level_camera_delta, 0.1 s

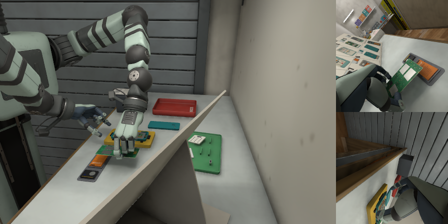R -208 335 615, 76 64 -11, 14 0 99, 40, tips 12 3 104, 13 75 105, 5 36 63, -8 34 56. L -114 336 478, -5 100 0, 17 0 99, 24, tips 13 -14 91, 13 -64 91, 5 -37 54, -8 -36 48. Base. Camera 376, 0 41 91, 100 -1 0

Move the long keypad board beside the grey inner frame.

R500500500500500500499t500500500i500500500m500500500r500500500 L497508459500498501485t500496499i500504499m500500500r500500500 B500500500
